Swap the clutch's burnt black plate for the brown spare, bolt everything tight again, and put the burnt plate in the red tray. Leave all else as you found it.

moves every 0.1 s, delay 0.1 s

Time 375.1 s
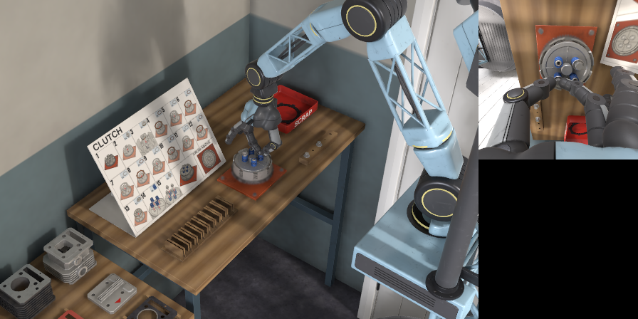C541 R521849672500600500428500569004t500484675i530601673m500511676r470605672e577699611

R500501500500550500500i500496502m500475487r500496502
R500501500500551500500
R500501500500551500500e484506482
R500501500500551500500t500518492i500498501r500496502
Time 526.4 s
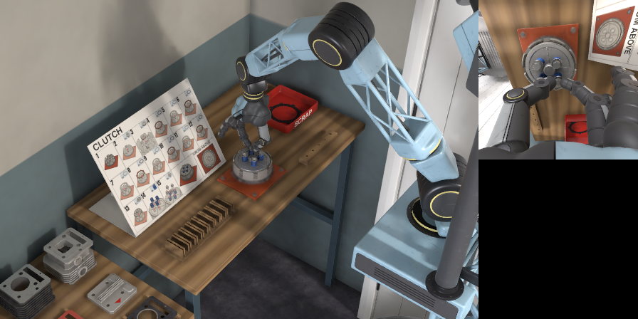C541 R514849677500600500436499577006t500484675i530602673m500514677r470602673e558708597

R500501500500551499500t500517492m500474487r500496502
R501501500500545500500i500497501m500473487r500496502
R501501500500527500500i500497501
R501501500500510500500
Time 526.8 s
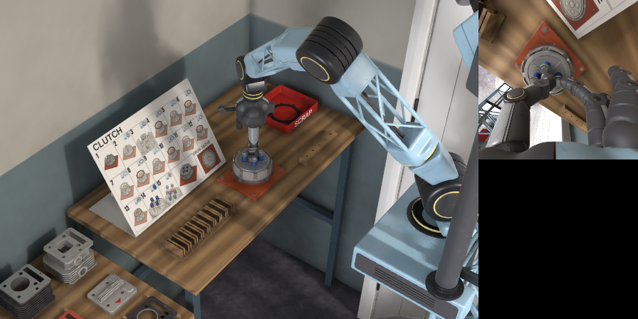C541 R514849677500600500501500600006t500484675i530598675m500513677r470598675e551713590

Ri500498501r500498501
hold
hold
R500502500499510500500e493506495
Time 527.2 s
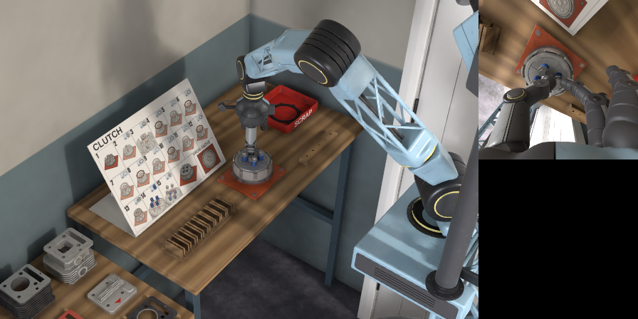C541 R514849677500600500510500599006t500484675i530596676m500513677r470596676e551714589

R501502500499526500500
R500502500499537499500
R501502500499540499500
R501502500500540500500e484516485
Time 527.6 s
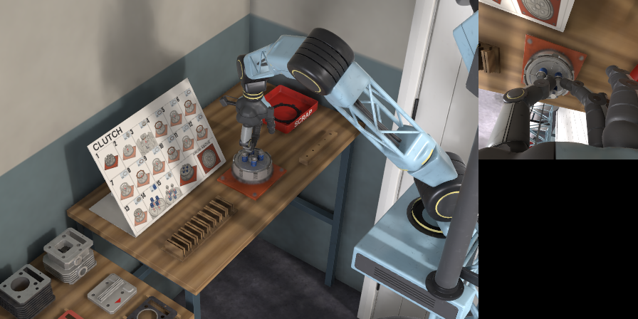C541 R514849677500600500546500589006t500484675i530595676m500513677r470595676e547717586

R501502500500540500500
R500502500500529500500
R500503500500514500500
hold
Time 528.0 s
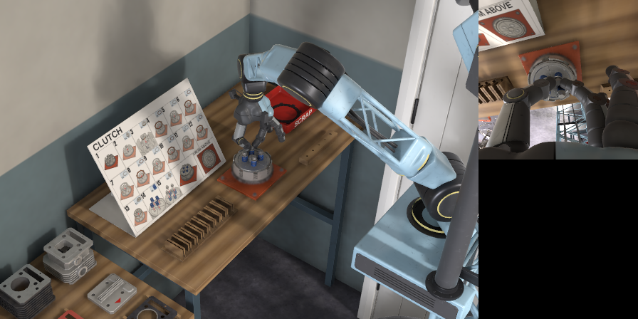C541 R514848677500600500581500559006t500484675i530595676m500513677r470595676e542722580

hold
Rt500512495m500483493
R500502500499499500500t500503499m500496499
Rt500499500m500501500
hold
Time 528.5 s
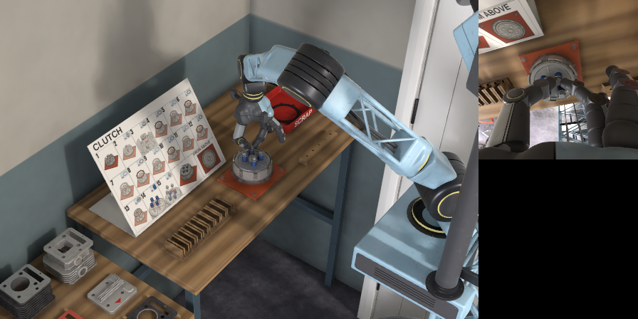C541 R514848677500600500581500558007t500483675i530595676m500514678r470595676e541723580

R501500500500500500500t500499500
R501498500t500499500m500500499
R501493499t500496500m500503500
R501486498t500491500i500512494m500509500r500512494
R504477494t500487500i500519489m500512501r500519489
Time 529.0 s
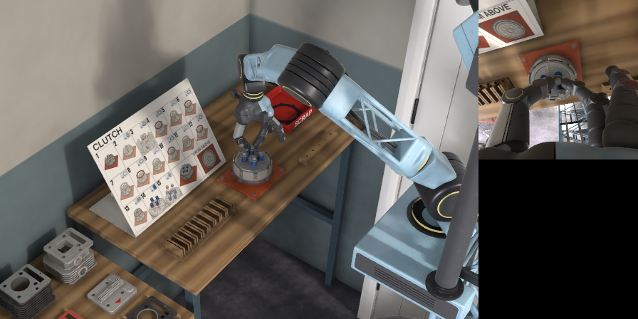C541 R514848677500600500581500558010t500482676i530595676m500515677r470595676e542722580

R506471491t500486500i500523486m500513500r500523486
R509465486t500491500i500516489m500508500r500516489e521481482
R511461483t500496500i500512491r500512491e524480479
R511462481r500506495e526480479
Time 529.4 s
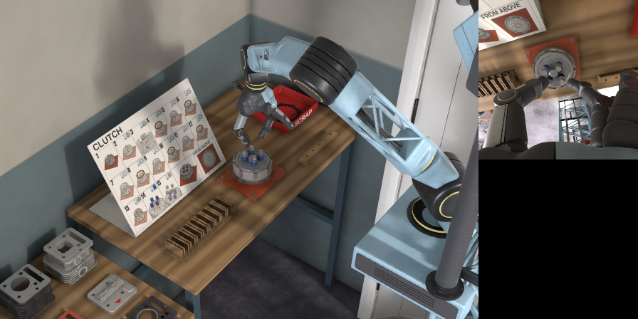C541 R516836674500600500581500558037t500468676i530618663m500529678r470618663e549715575

R510466484i500505496
R507476489i500504496
R504485493i500502498r500502498
R502494497
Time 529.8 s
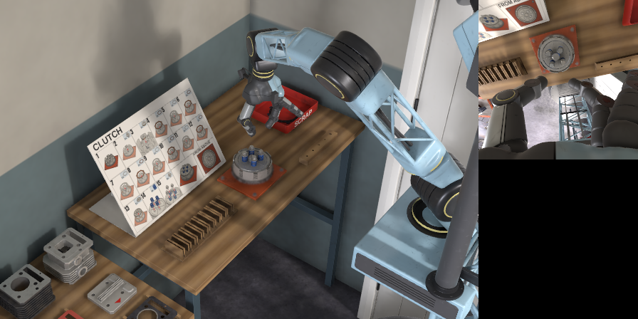C541 R520823667499600500581500558039t500467676i530623658m500530678r470624658e559708568

R501498499
hold
hold
hold
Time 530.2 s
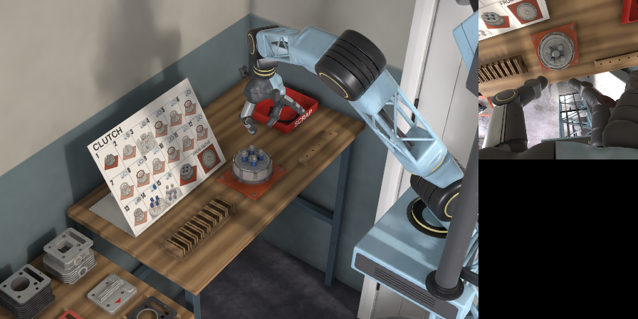C541 R520821666500600500581500558039t500467676i530624657m500530678r470625657e560707567

hold
hold
hold
hold
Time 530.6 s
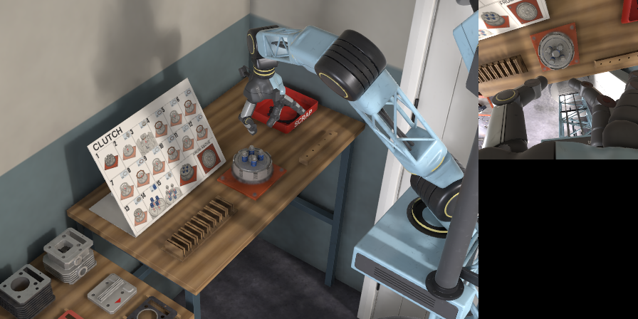C541 R520821666500600500581500558039t500467676i530624657m500530678r470625657e560707567

hold
hold
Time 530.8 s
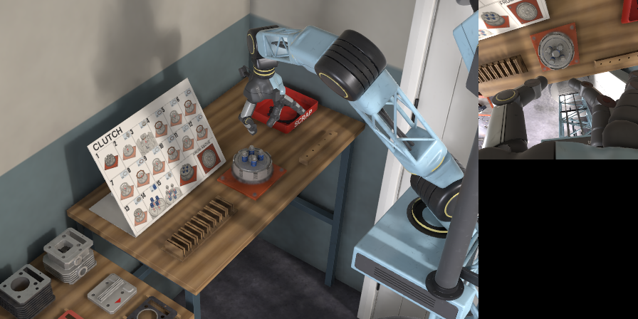C541 R520821666500600500581500558039t500467676i530624657m500530678r470625657e560707567

hold
hold
R500500500
done
